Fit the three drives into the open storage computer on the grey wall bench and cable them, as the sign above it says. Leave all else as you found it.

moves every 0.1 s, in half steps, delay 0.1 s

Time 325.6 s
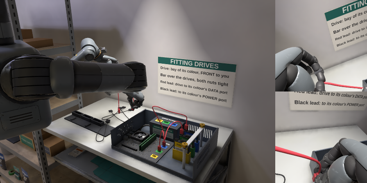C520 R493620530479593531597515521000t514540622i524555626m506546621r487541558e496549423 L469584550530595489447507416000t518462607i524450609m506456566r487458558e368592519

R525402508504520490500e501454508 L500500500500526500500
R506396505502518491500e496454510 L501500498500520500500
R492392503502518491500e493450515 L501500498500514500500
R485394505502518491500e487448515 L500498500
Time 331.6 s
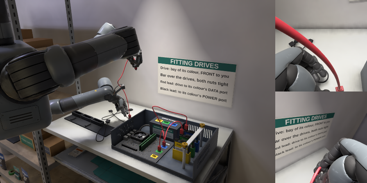C520 R496566534507593537599498487000t514540622i524555626m506546621r487542557e490524430 L479640545537590479496479402026t517475623i525432625m506432624r487460567e378608495

L538502475500488500500
L529500485
L510500495500500500500
hold
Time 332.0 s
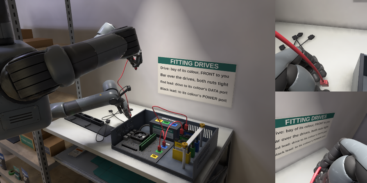C520 R496566534507593537599498487000t514540622i524555626m506546621r487542557e490523430 L485640539540590484508479402026t517475623i525432625m506432624r487460567e384609491

hold
hold
hold
L497504503500490497500t500497500i500504500m500503500
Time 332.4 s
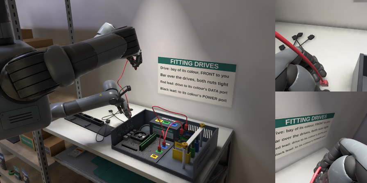C520 R496566534507593537599498488000t514540622i524555626m506546621r487542557e490523430 L485640540540590484508479402026t517475623i525432625m506432624r487460567e384609491

L496506505498482496500t500496500i500505500m500504500
L497504503500486497500i500505500m500505500
Lt500497500i500505500m500505500
L500500500t500497500i500505500m500505500
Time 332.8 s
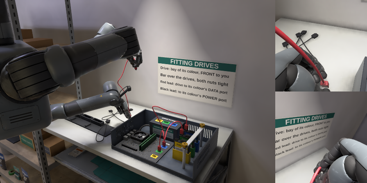C520 R496566534507593537599498488000t514540622i524555626m506546621r487542557e490523430 L484641540543589487516479404019t517471623i525436625m506435624r487460567e384609489

Lt500497500i500505500m500505500
Lt500497500i499505500m500505500
Lt500497500i499505500m500505500
Lt500497500i499506500m500505500
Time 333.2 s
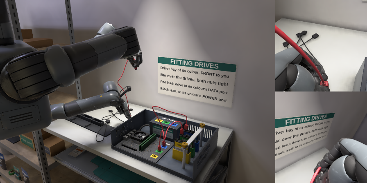C520 R496566534507593537599498488000t514540622i524555626m506546621r487542557e490523430 L484641540543589487516479404010t517468623i524442625m506441624r487460567e385609489

Lt500496500m500505500
L500500500t500499500i500502499m500500499
Lt502484494i499509496m500506496r500500498
Lt504469486i499517492m500512492r500500497
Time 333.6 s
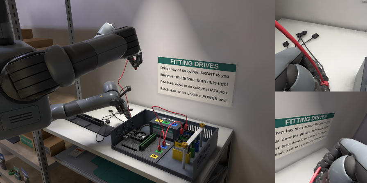C520 R496566534507593537599498488000t514540622i524555626m506546621r487542557e490523430 L484641540543589487516479404004t517467624i524445625m506447624r487460567e385609489

Lt506460477i498523488m500517489
Lt506465481m500513493r500500497
Lt505473487i498523489m500507496r500500497
Lt505478490i498522490m500505498r500500497
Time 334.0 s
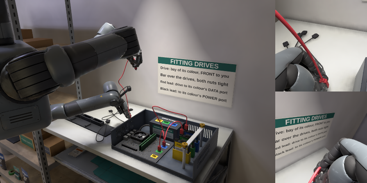C520 R496566534507593537599498488000t514540622i524555626m506546621r487542557e490523430 L484641540543589487516479404000t516460621i524444625m506454619r487460564e385609489

Lr500500497
Lr500500497
R510502498 L498494499t505475489i498523490m500507497
R538512490500496500500 L494476492503502500500i498524490r500499498
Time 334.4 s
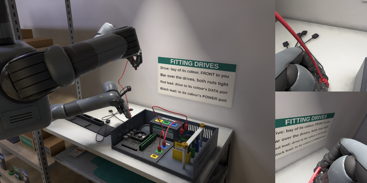C520 R496566534507593537599498488000t514540622i524555626m506546621r487542557e490523430 L484641540543589487516479404000t516460621i524444625m506454620r487460560e385609489

R572522481500492500500 L489458485507504501500t506473488i498524489r500499498
R600532470500490500500 L487440478510508504500t506472487i498525489m500508496e485500505
R616538460500488500500 L485430474510508504500t506470486i498526488m500508495r500499499e486500507
R614540453500486500500 L488430471510508504500t507467483i498528487m500510494e493500505
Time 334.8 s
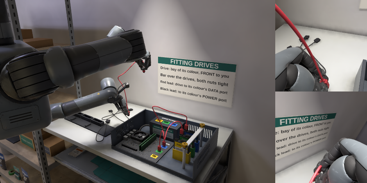C520 R510570530505593537600498492000t514540622i524555626m506546621r487542557e496526424 L482633538542590490513483402000t516461622i524444626m506455620r487459557e382609490

R607536447500486500500 L491434468510508504500t508463479i498530485m500512492r500499499e500500503
R595534436500486500500 L497438463510508504500e506498502
R584534424500486500500 L507446458509508502500i497532484e513498500
R571532411500486500500 L515452452507506501500t508463479e521498500
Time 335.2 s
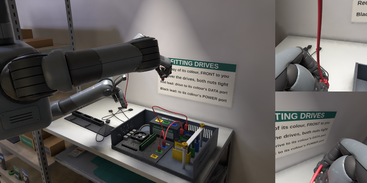C520 R533579518501593537600498503000t514540622i524555626m506546621r487542557e506530408 L480619531540592495508491401000t516461622i524445626m506456620r486458556e382609490

R559530401500486500500 L522460447507506501500
R542530393500484500500e520502385 L531468440507506501500
R529532390500484500500e510496384 L539478431506504502500e537490509
R518534391502486501500e499498388 L547486419504504501500e546488511
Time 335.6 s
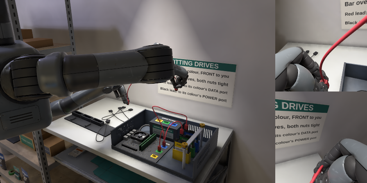C520 R545585498497593537599497514000t514540622i524555626m506546621r487542557e512532385 L484610520539592499503497400000t516461622i524445626m506457620r486458556e387609490

R506538395500486500500e492502396 L553498411504504501500e552490492
R495542405500486500500e486502406 L561508399e557492470
R488546416499488502500 L563518390502502501500
R483552427499492502500 L563530388502502501500
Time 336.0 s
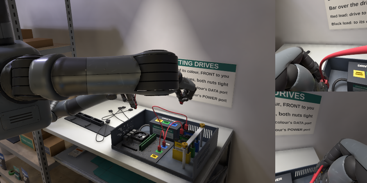C520 R546593475494593537597497524000t514540622i524555626m506546621r487542557e510532363 L496609501538593501501500400000t516461622i524445626m506457620r486458556e398606488

R480554440500494500500 L560542391503502500500e551486459
R478556455500494500500 L555554400e547480482
R481558467 L545564414500502500500e546476502
R483560480499498502500 L532576432e535480509
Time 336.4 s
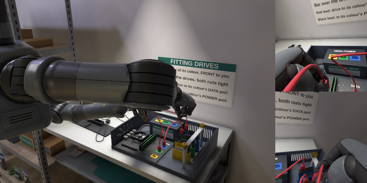C520 R542605462492593537595497530000t514540622i524555626m506546621r487542557e507535351 L508618477538593503500503400000t516461622i524445626m506457620r486458556e410603480

R488560490 L520584449e525484508
R493554499 L510582467t507460477i498529486m500512493e512490505
R495546503 L503572479e508492507
R496534505 L500556487e506494508
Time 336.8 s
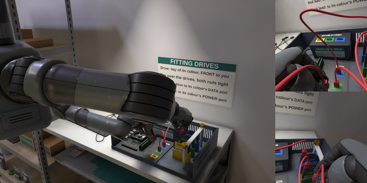C520 R539617459491593536595498531000t514540622i524555626m506546621r487542557e506541350 L513635465537593503499503400000t516461622i524445626m506457620r486458556e416599481

R497522503 L500536494e505498504
R499510502 L497516497
L498504499
hold
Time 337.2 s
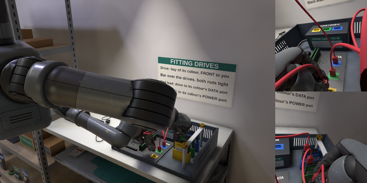C520 R539623459490593536595498531000t514540622i524555626m506546621r487542557e507544352 L513644463537593502499502400000t516461623i524445626m506457621r486458556e417599481

hold
hold
hold
R502498501
hold
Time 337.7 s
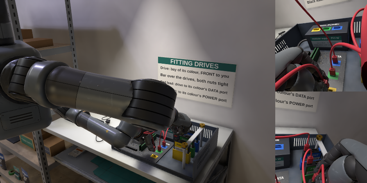C520 R539623459490593536595498531000t514540622i524555626m506546621r487542557e507544352 L513644463537593502499502400000t516461623i524445626m506457621r486458556e417599481

R500498500
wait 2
R503508505497500500500 L503516500499500502500
R506514511494502500500 L504530501497502503500e509492502
R505516510494502500500 L504526501e512490508
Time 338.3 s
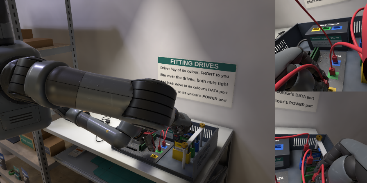C520 R539623460490593535595498530000t514540622i524555626m506546621r487542557e507544352 L513645463537593501499502400000t516461623i524445626m506457621r486458556e417599481

R502516504 L503516503e509492508
R498516499 L497516500e505498504
R497518495 L496516499
L499516502
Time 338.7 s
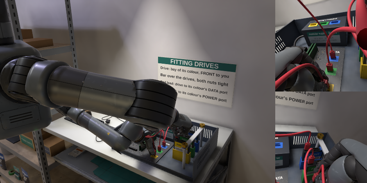C520 R540625461491594534595499530000t514540622i524555626m506546621r487542557e508546355 L514649463536593500498501400000t516460622i524445626m506457621r486458556e419597482

hold
R500518500
hold
R498516499
